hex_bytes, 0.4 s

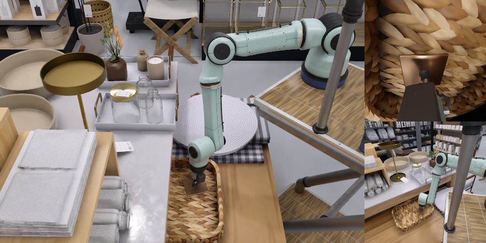R 31 1259 1080, -12 99 -7, -84 -14 -52, 0. Camera 1276, -1 65 76, 100 1 0

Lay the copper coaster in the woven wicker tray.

80180780780080481B000
